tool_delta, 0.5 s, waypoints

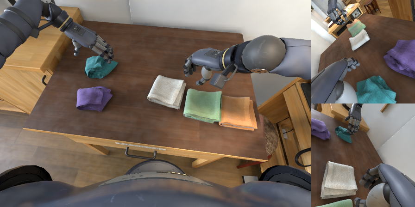R 129 412 318, -6 100 7, -64 -9 76, 30, tips 15 24 125, 21 69 125, 4 69 125, -12 70 122, -27 72 109. L -258 467 459, 0 100 0, -97 0 25, 96, tips 15 28 114, 21 -121 114, 4 -121 116, -12 -122 112, -28 -117 92. Base. Head 0 62. Camera 1350, 0 88 47, 100 0 0

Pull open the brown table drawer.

R500500500500500500499t500501500i500500500m500500500r500500500l500500500 L500501552499500501500t500494503i500505504m500505503r500504503l500503503 B500500500
